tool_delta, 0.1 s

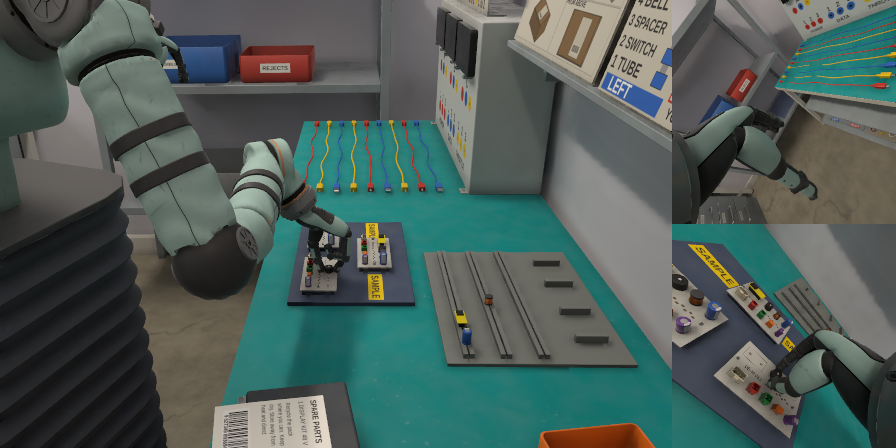R -18 480 872, -5 100 -1, 100 5 -3, 5, tips 12 26 105, 13 50 105, 6 36 61. L -356 255 1280, 0 100 0, -39 0 -92, 81, tips 13 10 103, 18 -89 104, 3 -89 105. Base. Camera 511, -1 42 91, 100 2 0

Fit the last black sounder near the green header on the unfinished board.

R500500501500500500499t500502500m500500500 L500500500
